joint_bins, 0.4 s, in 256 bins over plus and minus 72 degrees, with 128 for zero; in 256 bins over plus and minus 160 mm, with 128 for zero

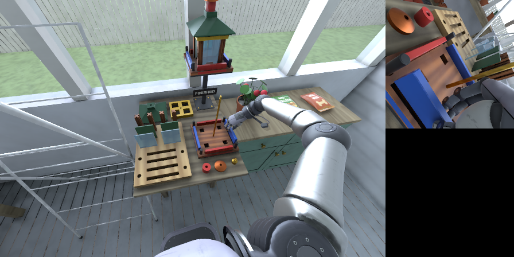R joints 96 61 56 61 -28 -65 -113, 518 -337 862, 16 3 -99, 6 100 4, 7, tips 13 30 104, 20 49 105, 5 49 106, -8 36 47. Torso joints 773. Base. Head -15 51. Camera 124 -23 1440, 61 -17 -78, -27 -96 0

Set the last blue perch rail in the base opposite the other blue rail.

127 129 129 129 129 131 126 0 128 128 128 128 128 128 128 128 128 128 128 128 128 128 128 128 128 128
